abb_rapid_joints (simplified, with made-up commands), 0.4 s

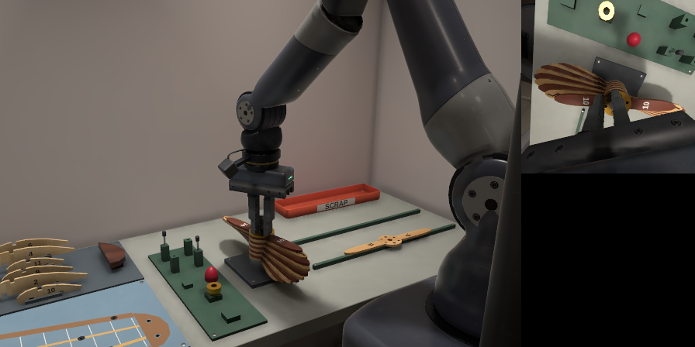R joints -16 38 96 0 45 71, 466 114 98, 0 0 -100, 82 57 0, 15. Torso joints 519. Base. Camera -277 539 476, 83 -47 -30, -50 -87 0
MoveAbsJ [-15.7,38.2,96.4,-0.2,45.2,70.8], v10, fine, tool0;
g_MoveTo 15.2;
Set_torso [519.2];
Set_base [0.0,0.0,0.0];

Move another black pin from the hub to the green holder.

MoveAbsJ [-15.5,38.2,96.3,0.2,45.3,70.3], v10, fine, tool0;
g_MoveTo 5.8;
Set_base [0.1,-0.1,0.0];
